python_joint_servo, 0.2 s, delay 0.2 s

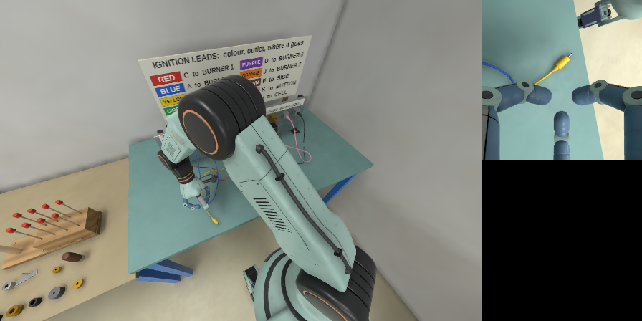R joints -29 38 99 2 62 -109, 339 220 914, -41 -14 -90, -70 69 21, 26, tips 0 -21 132, 18 11 132, -18 10 133. Torso joints 301. Base. Camera 40 181 1547, 57 -24 -78, -38 -92 0
arm.servo_j([-0.510, 0.667, 1.737, 0.033, 1.083, -1.908])
arm.gripper.move(0.026)
arm.move_thumb(0.000, -0.021, 0.132)
arm.move_index(0.018, 0.011, 0.132)
arm.move_middle(-0.018, 0.010, 0.133)
torso.move(0.301)
base.move(0.000, 0.000, 0.000)

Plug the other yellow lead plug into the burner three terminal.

arm.servo_j([-0.524, 0.822, 1.632, 0.006, 1.138, -1.983])
arm.move_thumb(0.000, -0.020, 0.133)
arm.move_index(0.018, 0.011, 0.133)
